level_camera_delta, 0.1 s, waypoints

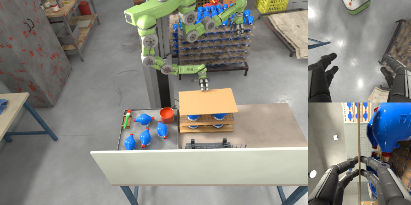R 244 1154 1157, -4 2 -100, 0 100 2, 0, tips 18 -6 146, 18 7 146, -18 6 145, -18 -7 145. L 617 1053 1775, 0 100 -1, -21 1 98, 111, tips 18 64 147, 18 -64 146, -18 -64 147, -18 64 147. Base. Camera 1396, -9 73 68, 99 12 0

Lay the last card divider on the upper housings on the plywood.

R500507500500500500500t500532477i500454459m500459469r500541469 L500500499500501501501t500500500i500500500m500500500r500500500 B500500500
